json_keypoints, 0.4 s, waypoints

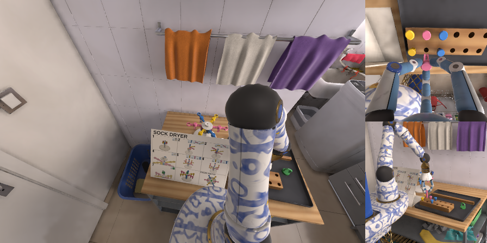R 332 -129 134, 0 1 -100, -51 -86 -1, 19, tips 0 -17 146, 15 8 146, -15 9 146. Base. Camera 18 164 797, 66 11 -74, 17 -99 0
{"arm": {"points": [331.7, -130.2, 254.1, 341.7, -112.3, 134.2, 321.7, -145.7, 133.9], "thumb": [0.0, -17.3, 145.8], "index": [15.4, 8.5, 145.8], "middle": [-15.1, 8.8, 145.9]}, "base": [0.0, 0.0, 0.000]}

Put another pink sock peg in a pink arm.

{"arm": {"points": [336.5, -129.3, 255.2, 342.6, -117.7, 135.3, 330.2, -138.5, 135.1], "thumb": [0.0, -10.7, 142.8], "index": [7.2, 4.4, 141.6], "middle": [-7.0, 4.7, 141.8]}}
